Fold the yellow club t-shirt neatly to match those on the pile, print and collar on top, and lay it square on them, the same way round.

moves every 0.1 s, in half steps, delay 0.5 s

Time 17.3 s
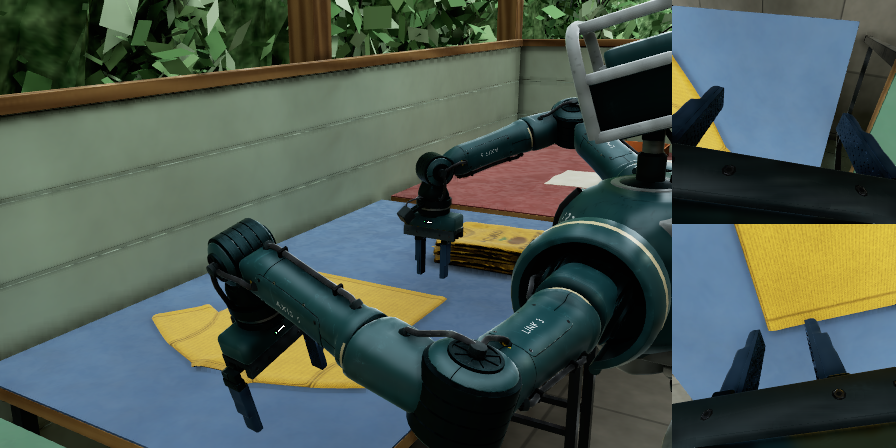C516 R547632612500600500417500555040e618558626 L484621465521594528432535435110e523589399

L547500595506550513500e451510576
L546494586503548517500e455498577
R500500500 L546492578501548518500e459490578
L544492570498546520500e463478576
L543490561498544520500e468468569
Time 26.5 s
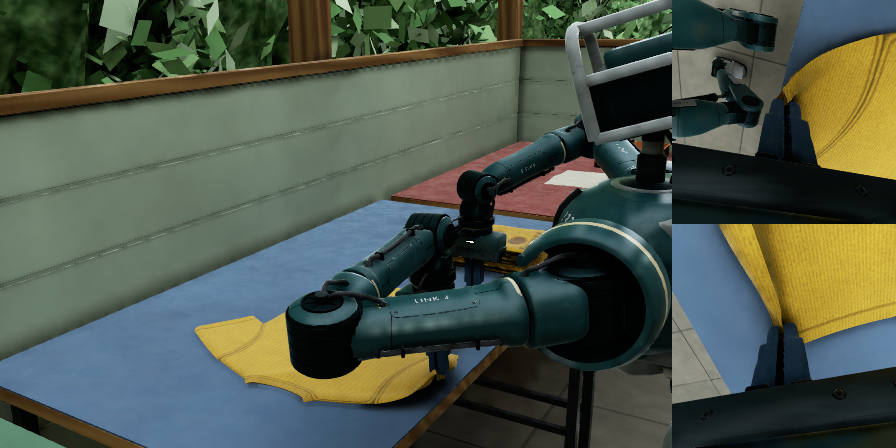C516 R568639598500600500417500555003e633565630 L538636511508600495417510555003e495592451

R519500487 L518498489498500498500
R516500491 L516498491498500498500
R509500494 L509498494498500498500
hold
hold
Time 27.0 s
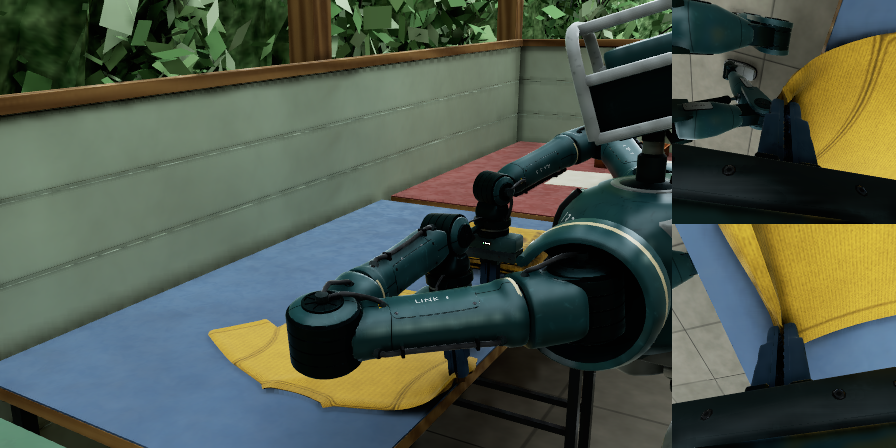C516 R574639594500600500416500555003e637565630 L544635507510599493417513554003e495592451

hold
hold
hold
hold
hold
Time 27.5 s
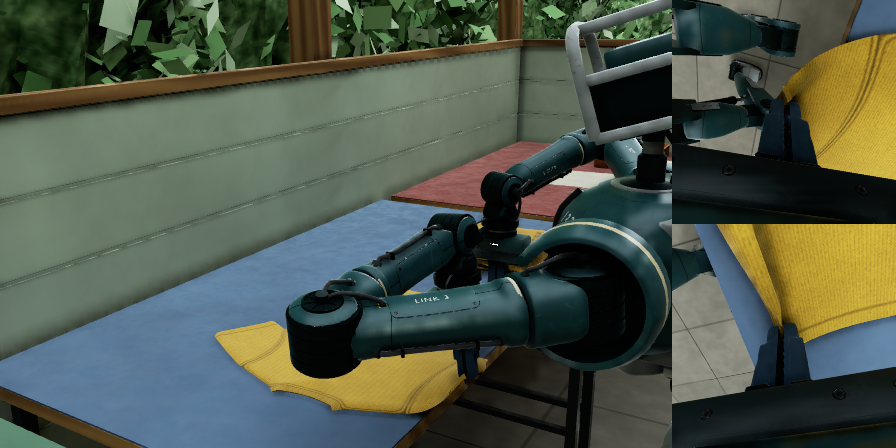C516 R576639593500600500417500555003e639566630 L546635506512599492417514554003e495592451

R500498502500500498500 L496492501
R498496502498500498500 L493484505498500498500
R498494502497500495500 L488480508
R498494502497500495500 L488480510498500498500
R498494502497500495500 L484478511497500495500
R498494502497500495500e491488496 L482476511
R495494503497500495500e490492498 L481476513497500495500
R495494503495500493500e488498500 L479478514
R495496503495500493500 L477478516497500495500
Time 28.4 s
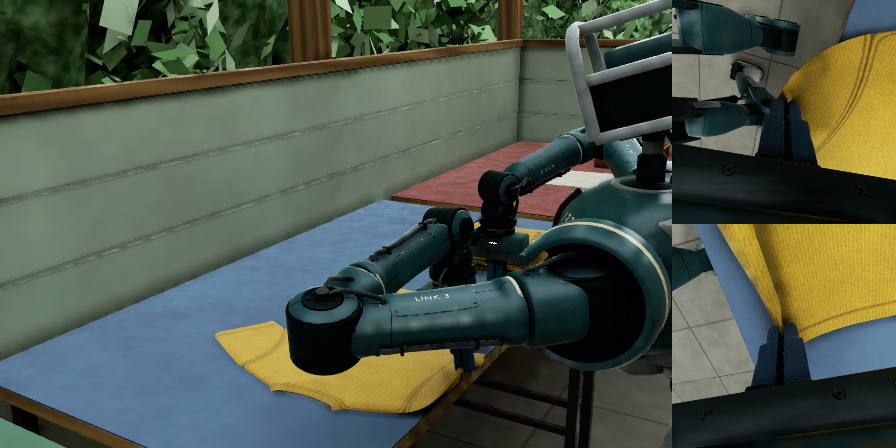C516 R576638593503600498417503555003e638565630 L545632507513599492417515554003e495590451

R493494503495500493500 L474478517497500495500
R493492505494500491500e492498500 L472478519497500495500e499476506
R493494507494500489500e480494498 L470478521495500493500e501466504
R491494506494500489500 L467478522495500493500e500476510
R489496506494500491500 L465482522495500493500e500478510
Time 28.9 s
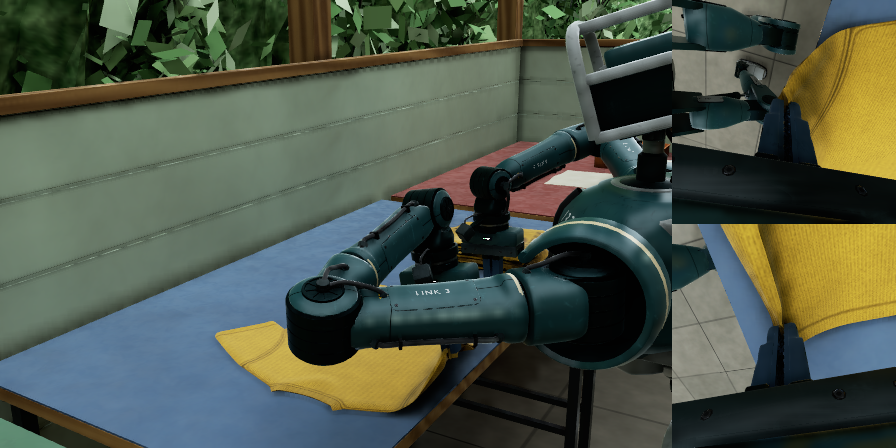C516 R575636594508600495417510555003e635564629 L539625510517598489418520554003e494587452

R489498506492500490500 L463488523495500493500e501478515
R488496508492500488500 L463490525495500493500e501480516
R488498508492500486500 L460498527496500491500e501486518
R488500508492500486500 L460504527494500491500e501486525
R488502508490500486500 L458506527492500490500e501494529
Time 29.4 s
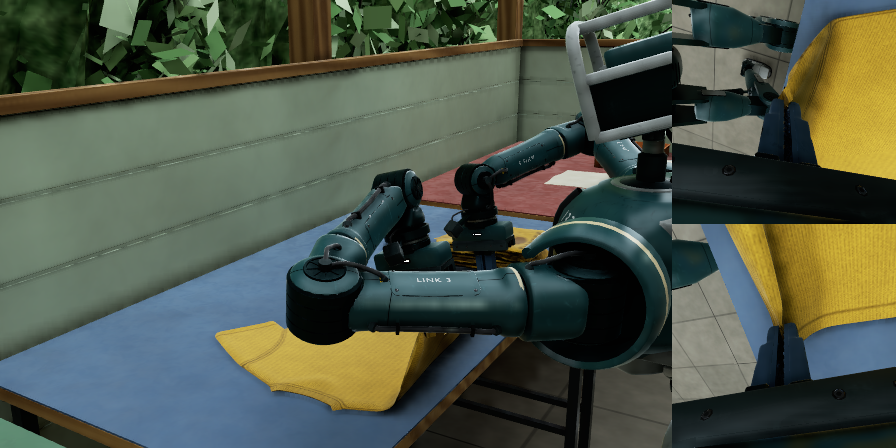C516 R573635595517598489418520554003e630563629 L531619516523596485419527553003e494581455

R486504508490500486500 L458508529492500490500e502492533
R488504508492500486500 L460512527494500489500e503486535
R489504506492500488500 L463512525494500489500e504486531
R491506506490500488500 L465516524494500491500e505488538
R491506506492500488500 L465524522494500491500
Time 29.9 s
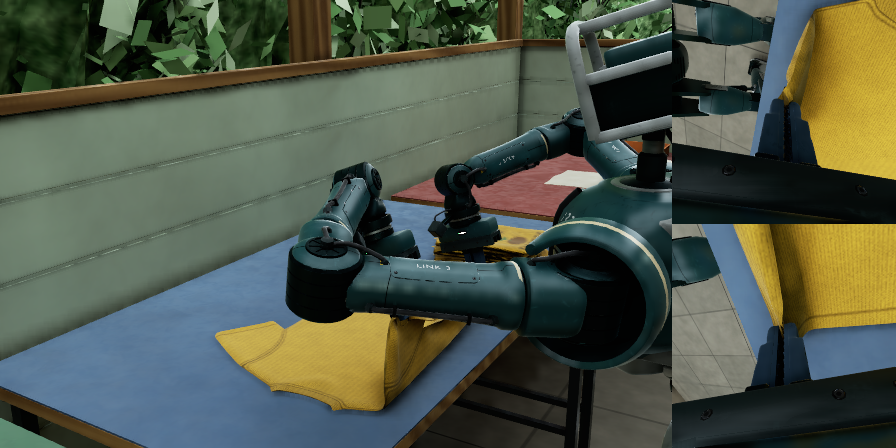C516 R570634597528594482422533552003e622563628 L520618523531593480422537551003e495577461

R491508504492500488500 L467528522494500491500
R491508502492500488500 L470532519494500491500e505514540
R495510505494500489500 L474532517494500491500e508502542
R495510505494500491500 L477532516495500493500
R495508503493500493500 L479530514495500493500
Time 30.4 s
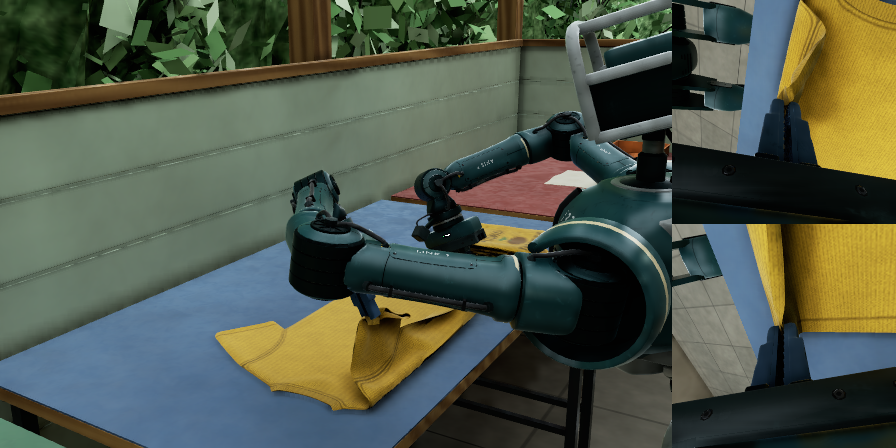C516 R567635599539588474427547549003e614566627 L510622530540588473427548548003e496575471

R495506503495500493500 L481528513495500493500
R498508502497500493500 L484526511497500495500
R496506501497500495500 L486526510497500495500
R496506501497500495500 L486522508497500495500
R498506502497500495500 L488522508497500495500
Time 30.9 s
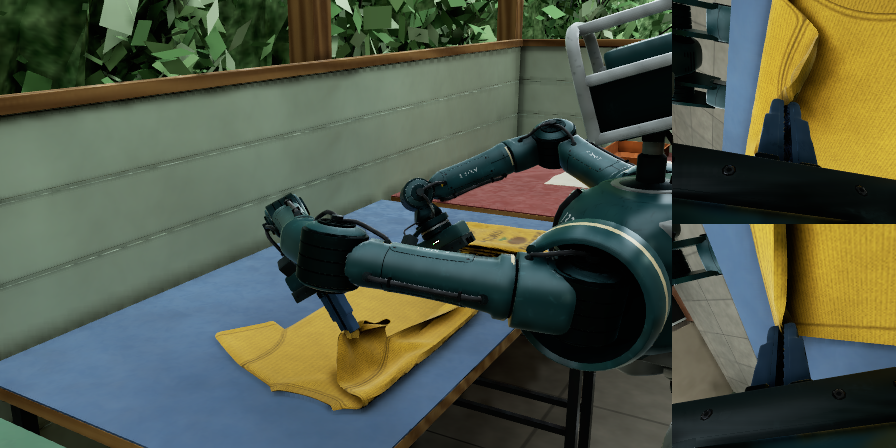C516 R565638601548582468432557545003e608569626 L502630535548582469431557545003e498579481

R500506502497500495500 L491520506
R500504502 L493518505496502497500
R500502500498500498500
hold
hold
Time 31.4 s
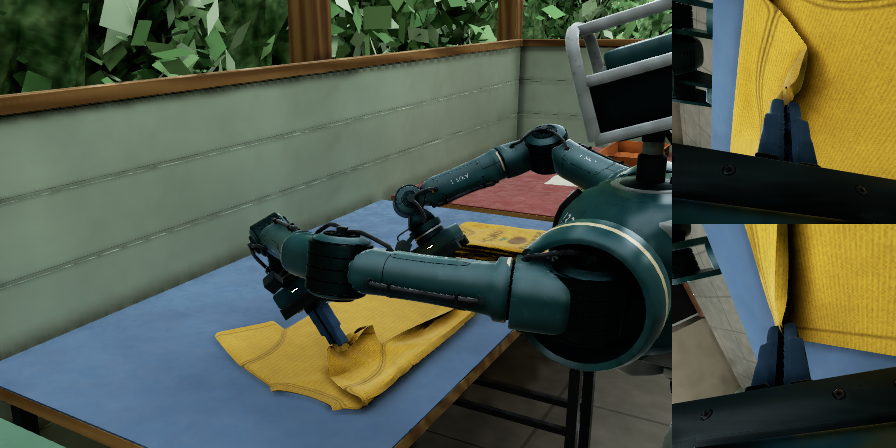C516 R564639601552578466435562543003e605572625 L498637537552578466435562543003e500585489

hold
hold
hold
hold
hold
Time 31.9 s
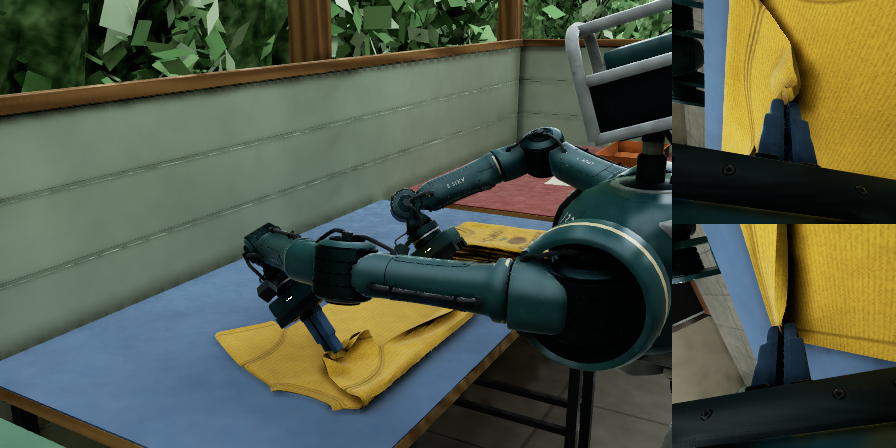C516 R564640601554577464436564542003e604572625 L497640538553577464436564542003e501587492

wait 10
R500500500500500500511 L500502500500500500511
R498502500505500505500 L500506500503500505500
R498506502508500512513 L498508500508500512517
R498506502510500514500 L498506502510498514500
R498504502510500514500e516484503 L497506504510498514500e490482476
R495504503510500514500 L495504503510500514500
R495504503509500516500 L495504503511500514500
R495504505509500516500 L493504503511500516500
R493502505509500516500 L493502505509500516500
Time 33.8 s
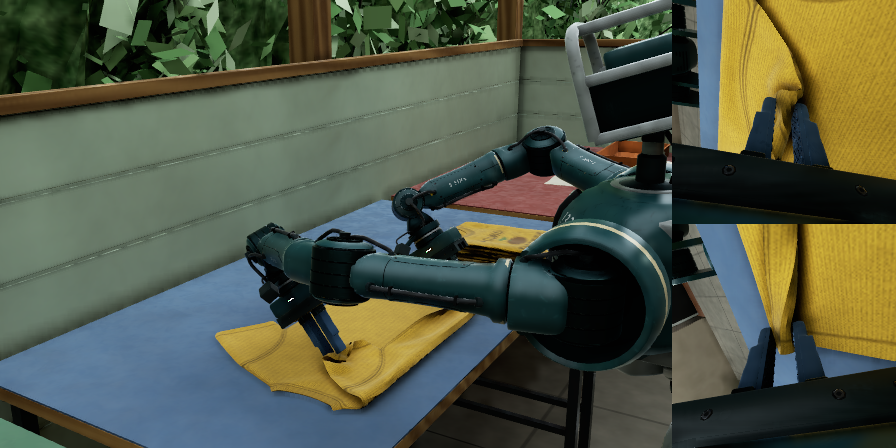C516 R563641601549581468433559545020e607571626 L497641538549581467432559544020e499585488

R491502504510500514500 L493502507510500514500
R491502506510500514500 L491502506510500512500
R488502508510500514500 L486500508510500512500
R486500510510500512500 L486500510510500514500
R486500511508500512500 L486502510508500514500
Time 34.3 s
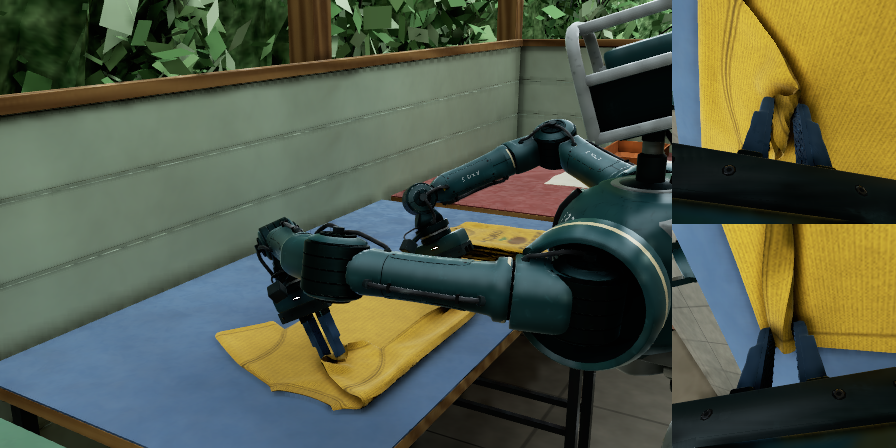C516 R562642602537589475425545549020e612568627 L495642539537590475425544549020e497582482

R484502511508500514500 L484502509508500514500
R484502509508500514500 L486502511508500512500
R484500509508500512500 L486500511508500512500
R486500510508500510500 L484500509508500510500
R486500510506500509500 L484500509506500509500e500490498
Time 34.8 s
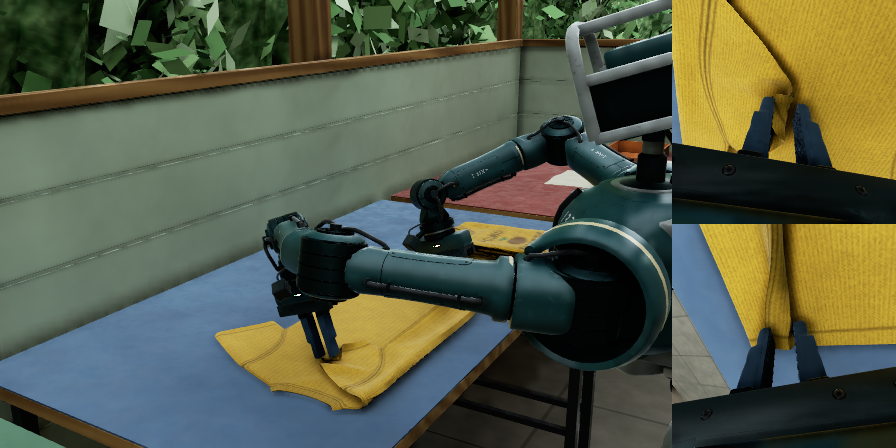C516 R559642604526595484421530553020e615567627 L492642541525595483420530552020e497580478

R484498511504500509500 L484498509504500509500
R484498511504500509500 L486498511506500509500
R486498510507500507500 L486498510507500507500
R486494508507500507504 L486496510505500507504
R488490508505500507500 L486490508505500507500
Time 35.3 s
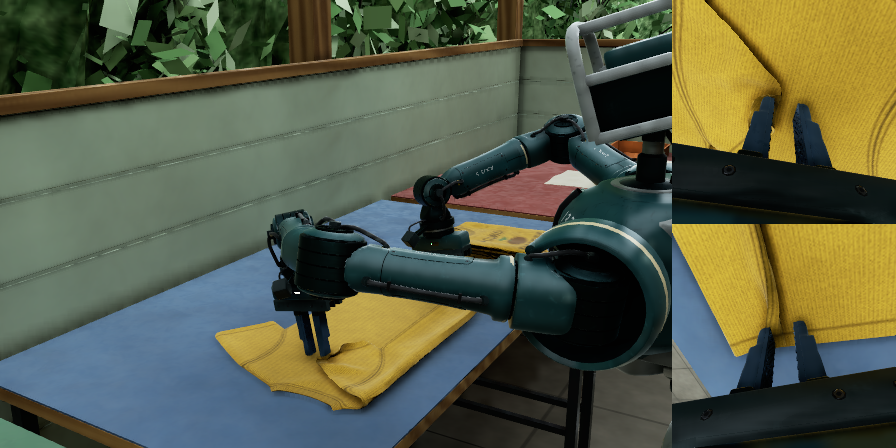C516 R555643607515598491418518554020e616566628 L488643544515598490418518554020e496578477

R488484508505500507508e505486497 L490484508505500507504
R491474506505500507500e509484498 L491474506505500507500
R491466506503500507504e509484498 L491466506505500507504
R493462507503500507500 L491460504503500507500
R493462505503500505500 L493462505503500505500
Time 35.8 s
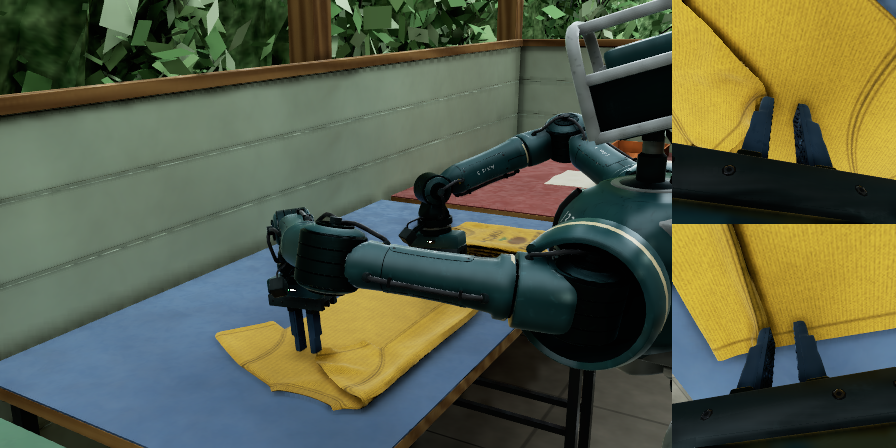C516 R551642610507600496417509555024e617565628 L484642547507600495417509555024e497577477

R496474501504500503500 L495476503
L498492500
R500500500500500500500
hold
L500500500500500502500
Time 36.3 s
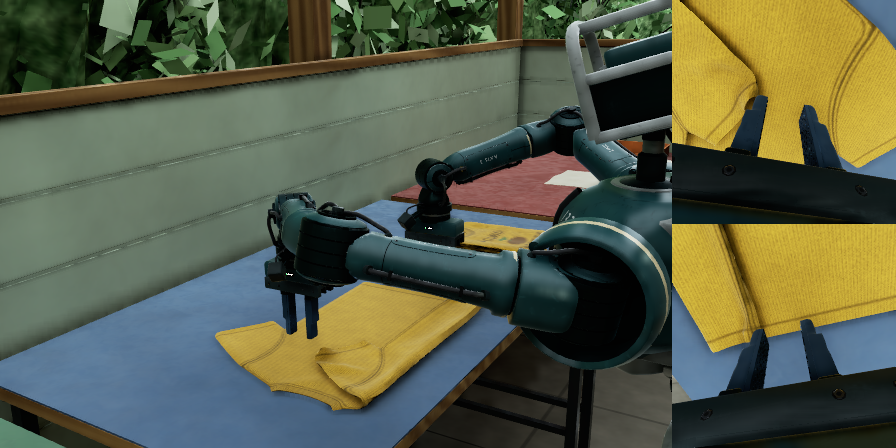C516 R548633611501600499417501555032e619561627 L482633548501600499416501555032e497572476

hold
B504500500
B516500500
B531500500
B541500501
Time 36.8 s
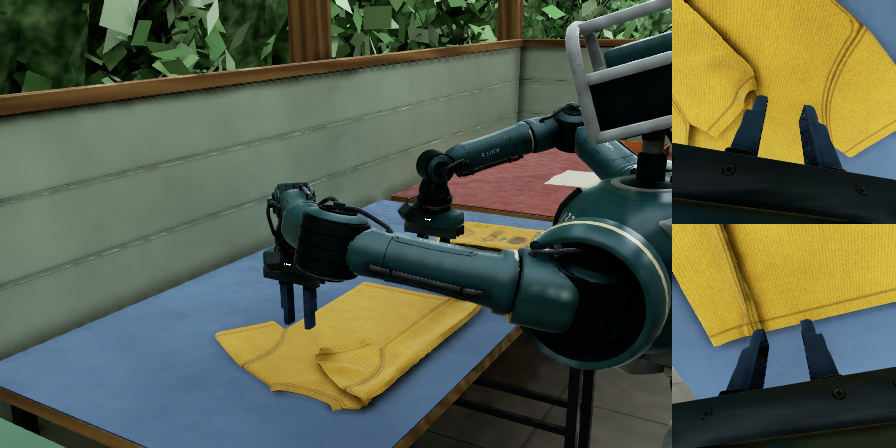C516 R548631612500600500417500555032e619560627 L481631549500600500416500555032e497572475

B539500501
B527500500
B510500500
hold
hold
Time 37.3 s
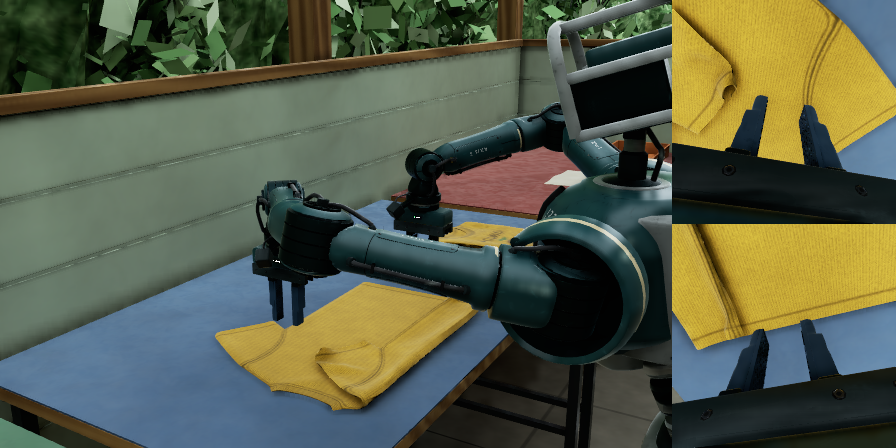C516 R538631618500600500417500555032e610560633 L472632555500600500416500555032e488572481

hold
hold
hold
R493502505 L493502505
R484506509500500500503 L484506511500500500503
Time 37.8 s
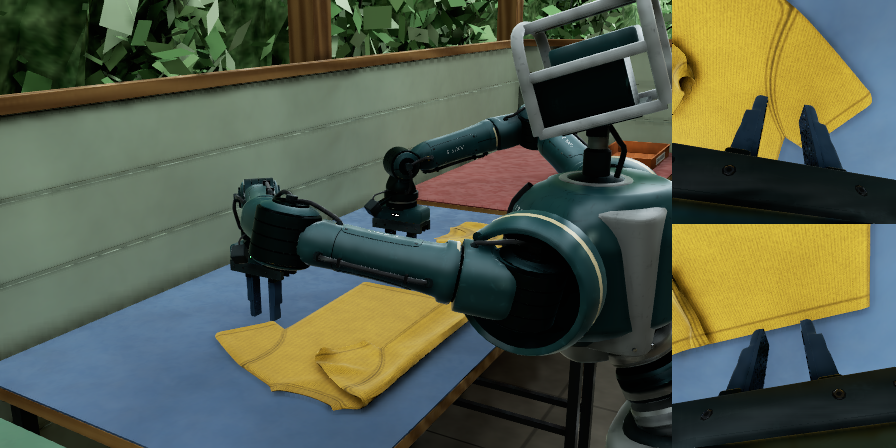C516 R532631621500600500416500555032e604560637 L466631558500600500416500555032e482572485

R477510514 L477510516
R475510515 L472510519
R472510517 L470512521
R468512518 L469512523
R468512520 L467512522
